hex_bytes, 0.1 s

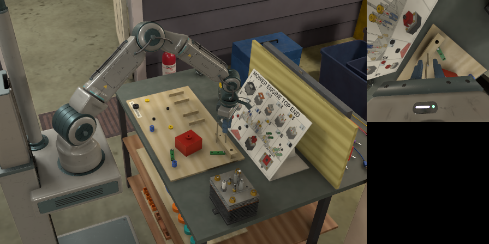R 174 1099 1346, 0 100 0, -44 0 -90, 26. Base. Camera 1926, 0 62 78, 100 0 0

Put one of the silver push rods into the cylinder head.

800800800800800800FFE800800800
